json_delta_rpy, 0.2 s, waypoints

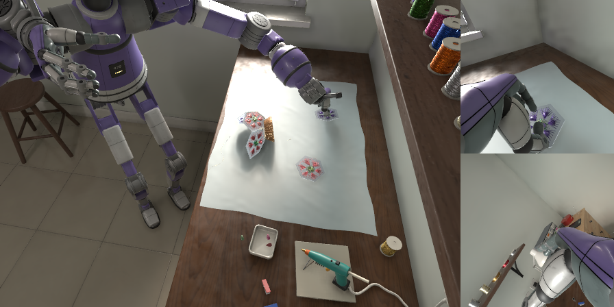R 474 -100 1309, 62 78 -10, 78 -62 2, 96, tips 15 -12 123, 21 106 124, 4 106 125, -13 107 122. L 451 643 775, 26 28 -92, 65 -76 -5, 11, tips 17 -28 106, 17 -65 108, 6 -44 74, -10 -40 66. Camera 956 -173 1590, -52 36 -78, 57 82 -1

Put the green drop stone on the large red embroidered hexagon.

{"right": {"position": {"x": 0.0, "y": 0.2, "z": 0.0}, "rotation": {"roll": 0.1, "pitch": 0.0, "yaw": -0.1}, "thumb": {"thumb_x": 0.0, "thumb_y": 0.1, "thumb_z": 0.0}, "index": {"index_x": 0.0, "index_y": -0.1, "index_z": 0.0}, "middle": {"middle_x": 0.0, "middle_y": -0.1, "middle_z": 0.0}, "ring": {"ring_x": 0.0, "ring_y": -0.1, "ring_z": 0.0}}, "left": {"position": {"x": 0.1, "y": -0.2, "z": 36.4}, "rotation": {"roll": 0.5, "pitch": -0.1, "yaw": -0.2}, "grip": 0.17, "thumb": {"thumb_x": -0.5, "thumb_y": 3.7, "thumb_z": 0.6}, "index": {"index_x": 0.0, "index_y": -3.5, "index_z": 0.0}, "middle": {"middle_x": -0.3, "middle_y": -0.1, "middle_z": 0.4}, "ring": {"ring_x": 0.0, "ring_y": -0.1, "ring_z": 0.0}}}
